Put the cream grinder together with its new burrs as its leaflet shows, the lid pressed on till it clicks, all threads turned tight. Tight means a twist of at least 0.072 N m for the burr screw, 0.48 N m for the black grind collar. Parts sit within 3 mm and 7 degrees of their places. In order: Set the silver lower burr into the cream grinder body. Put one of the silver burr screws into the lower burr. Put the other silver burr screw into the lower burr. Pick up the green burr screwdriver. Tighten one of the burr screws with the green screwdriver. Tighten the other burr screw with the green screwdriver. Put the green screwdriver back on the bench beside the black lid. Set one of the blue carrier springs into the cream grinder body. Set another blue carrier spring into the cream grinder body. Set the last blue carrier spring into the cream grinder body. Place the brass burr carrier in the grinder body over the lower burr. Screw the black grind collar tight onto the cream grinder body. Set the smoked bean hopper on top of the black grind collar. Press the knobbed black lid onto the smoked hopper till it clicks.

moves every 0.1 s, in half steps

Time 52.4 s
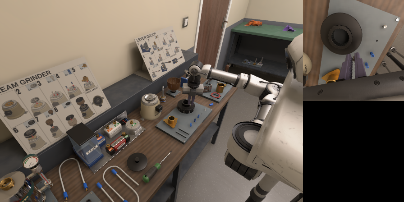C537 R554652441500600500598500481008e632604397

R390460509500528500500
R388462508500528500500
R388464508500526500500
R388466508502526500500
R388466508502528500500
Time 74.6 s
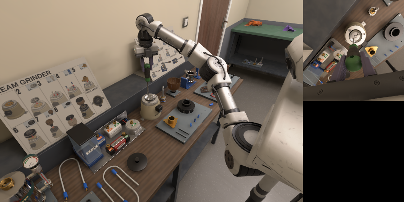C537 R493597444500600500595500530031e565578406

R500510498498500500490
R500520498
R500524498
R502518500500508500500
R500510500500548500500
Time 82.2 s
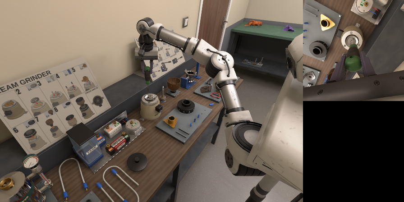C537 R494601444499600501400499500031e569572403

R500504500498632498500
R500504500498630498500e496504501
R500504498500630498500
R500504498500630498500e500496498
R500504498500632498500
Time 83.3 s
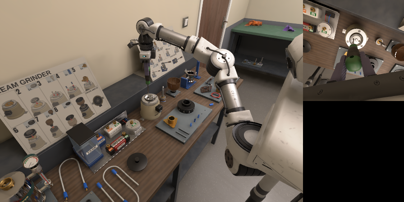C537 R494601444500600500514500599031e569569401

R500490500500492498500e493508503
R500490500500450500500
R500494500500404500500
R500498502500376500500
R500500502500372500500
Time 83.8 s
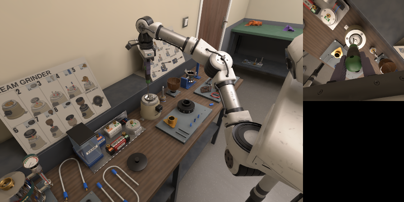C537 R494600444501600500461500592031e568573403

R500500500500370500500
R500500500500370502500
R500500500500370500500
R498500500500370500500
R498500500500370500500
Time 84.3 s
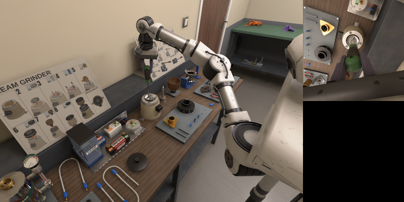C537 R494600444500600501400500505031e568577405

R498500500498370502500
R500500498498370500500
R498500498500370500500
R498500498500370502500
R500500500500370502500
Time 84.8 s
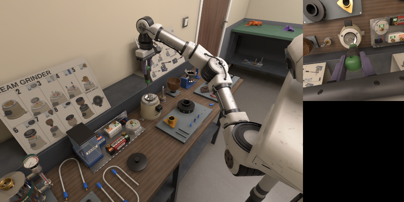C537 R493600444499600500451500413031e567580407

R500500500500370502500
R500500498500370500500
R500500498500370500500e498504502
R500500500500370500500
R500500500500370502500e498496500
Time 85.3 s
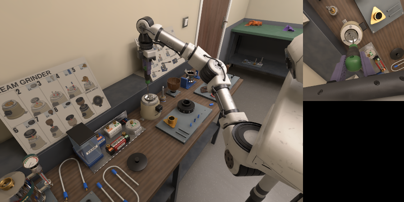C537 R493600443499600499557500418031e566582408

R500500500498370500500
R502500500500370500500e501494496
R500500500500378500500
R502504500500420500500
R500510500498474500500
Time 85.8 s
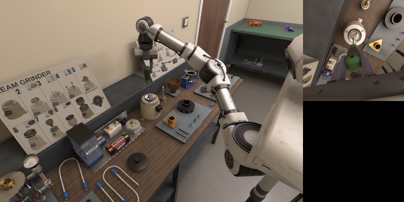C537 R493600443500600499600500504031e566582408

R500510500500544500500
R500506500500596500500
R500504500500624500500e509482494
R500504500500630498500
R500504500500632498500
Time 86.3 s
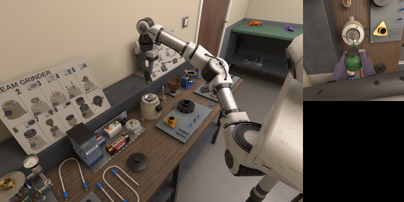C537 R493601443499600499577500437031e568580407

R500504500498632498500
R500504502498632500500
R500504500498632498500
R500504500498630498500
R500504500500630498500
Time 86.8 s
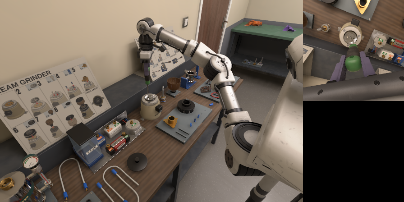C537 R493601444499600500476500403031e569576405

R500504500498632498500
R500504500498632498500
R500504500498632498500e501496496
R502504500500630498500
R502504500500630498500e500500500
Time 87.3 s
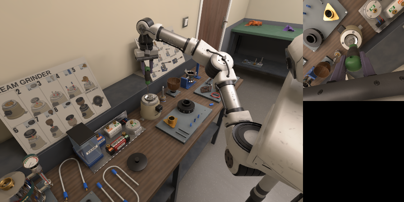C537 R493601444499600501402500479031e569573403

R502504500498632500500e497504504
R500504500498632498500
R500504500498632498500e496500499
R500504498500630498500e498500500
R500504498500630498500
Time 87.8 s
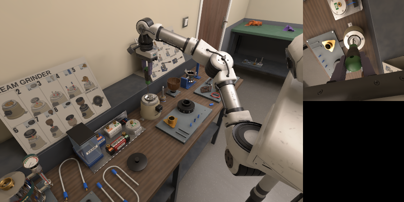C537 R494601444500600501439500579031e569573403

R500504500500632498500
R500504500498624498500
R500504500500582500500
hold
hold
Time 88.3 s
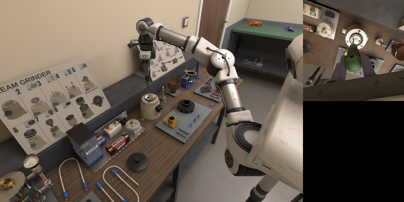C537 R494601444500600500515500599031e569569401

hold
R500496500e497506504
R500490500498492500500e495508505
R500490500498450500500
R500494500500404500500
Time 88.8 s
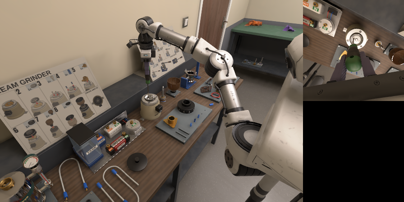C537 R494600444501600499494501600031e568571402

R500500502502376500500
R500500502500372500500
R500500500500370500500
R498500500500370502500
R500500500500370502500
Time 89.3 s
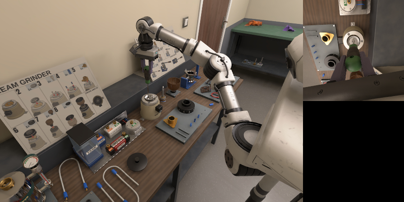C537 R494600444500600501413500549031e568575404

R500500500500370500500
R498500500500370500500
R498500500500370500500
R498500500500370500500
R500500498500370502500
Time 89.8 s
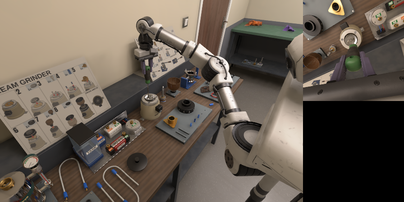C537 R493600444499600501425500434031e568579407

R498500498498370502500
R500500500500370500500
R500500500500370500500
R500500498500370500500
R500500498498370502500
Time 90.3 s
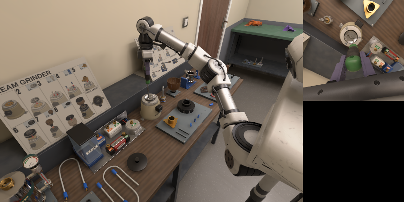C537 R493600444499600500515500401031e567582408

R500500498500370502500e498500502
R500500500500370502500
R502498500500370500500e499492496
R500500500500370500500
R500500500500380500500e501494496
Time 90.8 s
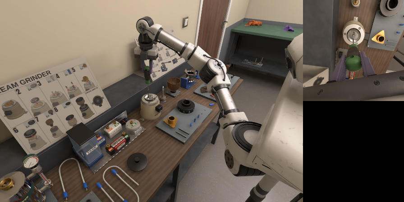C537 R493600443500600499598500481031e566582408

R500506500500420500500
R502510500500474500500
R502510500500542500500
R500506500500596500500
R498504500498624498500
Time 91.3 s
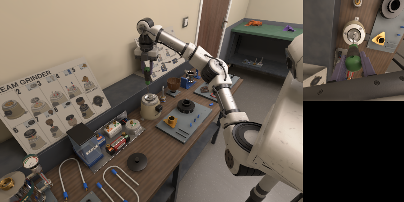C537 R494601443499600499593500464031e568582408

R498504500498632498500
R500504500500632498500
R500504500500632500500
R500504500498632500500
R500504502498632498500
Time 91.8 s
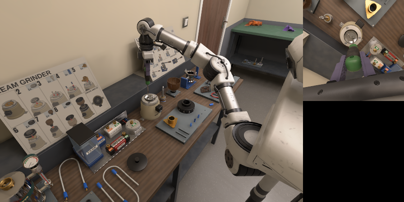C537 R493601444498600500520500402031e569578406

R500504502498632498500
R500504500498632498500
R502504500500632498500
R500504500500632498500
R500504500498632498500
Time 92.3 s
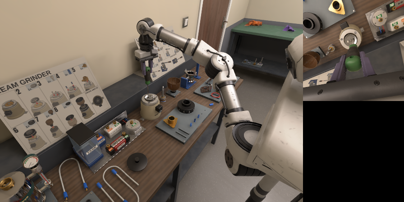C537 R493601444499600501414500449031e569574404

R500504500498632498500e499494496
R502504500498632498500
R502504500500632498500e499506504
R502504498500632500500
R500504498500632498500e498506502
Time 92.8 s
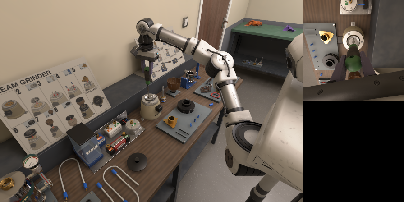C537 R494601444500600501417499555031e569573403

R500504500498632500500
R500504500498632498500e495498497
R500504500498632500500
R500504498500624498500
R500504500500582498500
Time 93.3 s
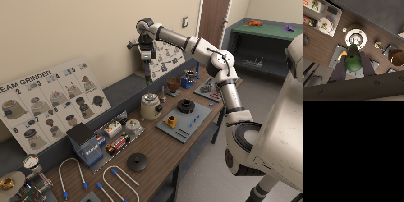C537 R494601444500600500509500600031e569571402

hold
R500504500498508500500
hold
hold
hold
R500496500
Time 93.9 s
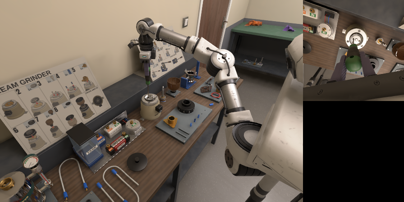C537 R494601444500600500517500599031e569570401

R500490500500492498500
R500490500500450500500
R498494500500404500500
R500500502500376500500
R500500502500370500500
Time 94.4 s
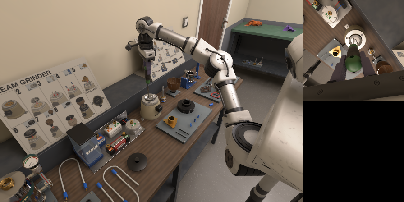C537 R494600444501600500463500593031e568572402

R500500500500370500500
R500500500500370502500
R498500500500370502500
R500500500500372500500
R498500498500370500500
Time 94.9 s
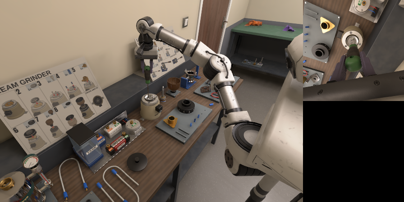C537 R494600444500600501400500497031e568576405

R498500500500370500500
R498500500500370502500
R500500500500370500500
R500500498500370500500
R500500498500370500500
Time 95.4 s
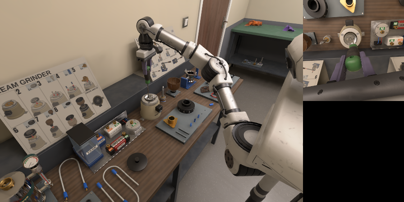C537 R493600444499600500459500409031e568580407

R500500500498370500500
R500500500498370500500
R498500498500370502500
R500500498500370502500e500504502
R502498498500370500500
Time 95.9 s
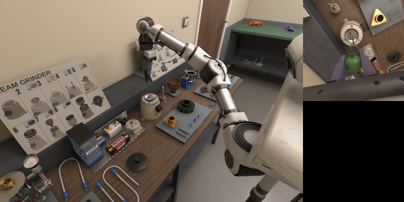C537 R494600443499600499564500424031e567583408

R502498500500370500500e498494498
R500500500500370500500
R502502500498380500500e500496498
R500506498498420500500
R500510500500474500500
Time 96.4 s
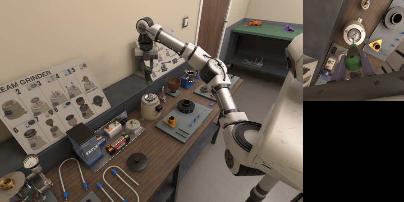C537 R494601443500600499600500501031e566582408

R500510500500542500500
R498510502500596500500
R498510502500626500500
R498510502500632500500
R498510502500632500500
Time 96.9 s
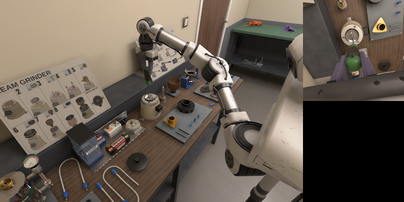C537 R494601443500600499569500427031e568580407

R497510504500632500500
R497510504500632500500
R497510504500634500500
R499510504500634500500
R499510504500632500500
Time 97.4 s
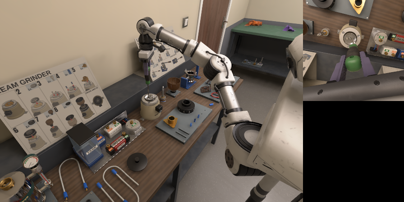C537 R494601443499600500475499403031e569576405

R499510504500632500500
R500510502502632498500
R500510502502634498500
R499510504500634498500e501494496
R501510504500634498500e498500500
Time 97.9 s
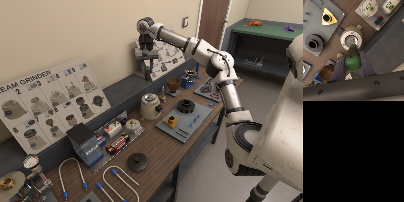C537 R493601443499600500400499492031e569572403

R501510504501632496500e500508502
R502510502501632496500
R502510502501632496500e500502500
R502510502501634496500e500504502
R502510502501634496500
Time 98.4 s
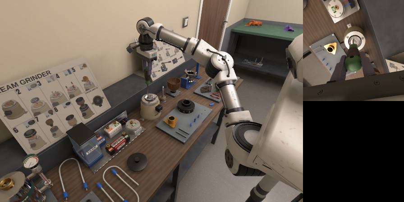C537 R494601443499600500439499579031e569573403

R502510502499632496500
R502510502501624496500
R502510502501584496500
hold
R502510502500508498500
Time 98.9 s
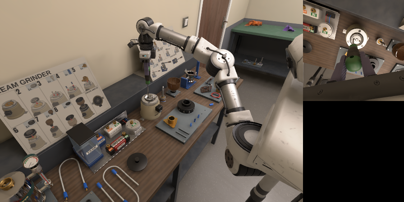C537 R494601443500600499516501599031e569570401

hold
hold
R502490502
R502472502500498498500e484502499
R500466500500476498500
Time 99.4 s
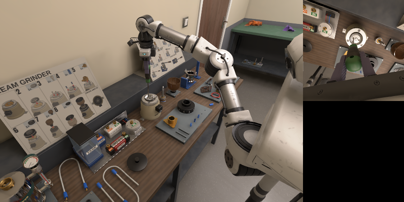C537 R494597444501600500514500599031e568570401

R500478500500448500500
R498492500500416500500
R500498500498394502500
R500500500498382502500
R500500500498380502500
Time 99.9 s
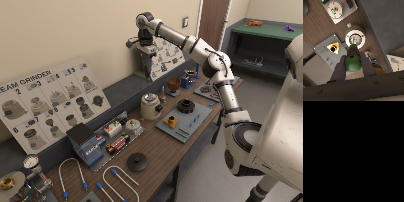C537 R494596444500600499438501578031e566572403

R500500500500380500500
R500500500500378500500
R500500500500378502500
R500500500498378502500
R500500500498380502500
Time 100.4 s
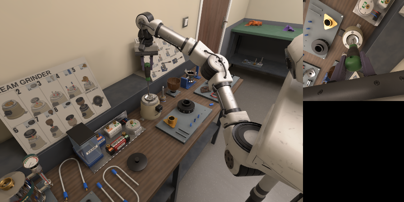C537 R494596444501600499401500485031e566576404

R498500500500380502500
R498500500500378502500
R500500498500378500500
R500500498498378500500e500504500
R500500500500380502500
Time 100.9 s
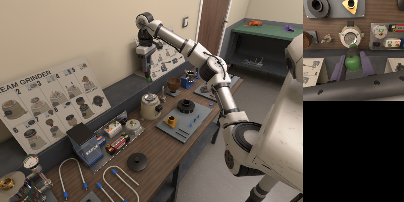C537 R494596443501600499463500407031e565578406

R500498500498380502500e503496496
R500500500498380502500
R500498500500378502500e500496498
R500500500500378502500
R500500500500378502500e500496498
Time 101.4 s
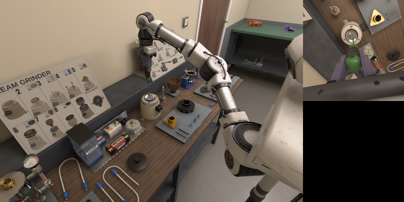C537 R494596443500600499553500415031e565578406

R500500500498380502500
R500500500498380502500e500496498
R500500500498386502500
R500506500500414502500
R500512498500448500500
